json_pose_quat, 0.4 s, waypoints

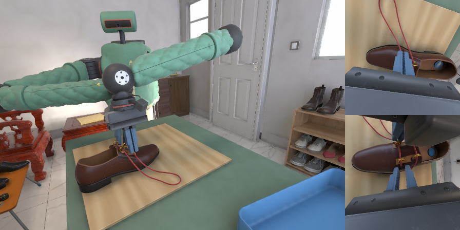R 764 101 78, 62 5 -78, 58 -70 42, 16. L 830 150 87, 14 9 -99, 54 -84 0, 3. Base. Camera 1297 260 344, -95 3 -32, 5 100 -5
{"right": {"position": [0.764, 0.101, 0.078], "rotation": [0.108, 0.867, 0.375, 0.311], "gripper": 0.016}, "left": {"position": [0.830, 0.150, 0.087], "rotation": [0.026, -0.957, -0.278, -0.081], "gripper": 0.003}, "base": [0.000, 0.000, 0.000]}

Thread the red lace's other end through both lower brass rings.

{"right": {"position": [0.770, 0.106, 0.075], "rotation": [0.109, 0.866, 0.375, 0.312]}, "left": {"position": [0.829, 0.150, 0.088], "gripper": 0.006}}
